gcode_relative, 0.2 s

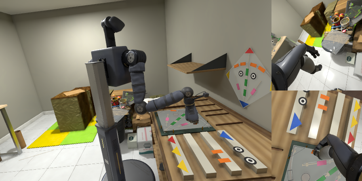R 246 -549 939, 62 9 -78, -69 -41 -60, 0, tips 15 42 124, 16 53 125, 7 44 64, -10 41 57, -21 41 51. L 400 440 1109, 0 0 -100, 0 -100 0, 33, tips 15 -23 125, 24 -71 126, 6 -71 125, -10 -40 66, -21 -39 59. Base. Camera -591 -859 1427, 67 69 -27, 69 -72 -11

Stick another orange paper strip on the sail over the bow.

T1 G91 G1 X32.7 Y32.8 Z-0.5 A1.2 B-0.7 C15.9 S0.0
T1 M100 (middle) 0.0 0.6 -0.9
T1 M100 (ring) -0.5 0.9 -0.3
